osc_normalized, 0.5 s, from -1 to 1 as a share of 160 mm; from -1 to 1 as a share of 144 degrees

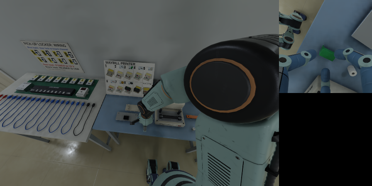R 292 202 48, 0 0 -100, 100 2 0, 38, tips 0 -27 147, 23 13 146, -23 13 146. Base. Camera 49 217 692, 63 6 -78, 9 -100 0

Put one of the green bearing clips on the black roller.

[0.001, -0.001, -0.141, -0.001, -0.001, 0.003, 0.51, 0.000, -0.002, 0.006, 0.002, 0.001, 0.009, -0.002, -0.001, 0.010, 0.000, 0.000, 0.000]
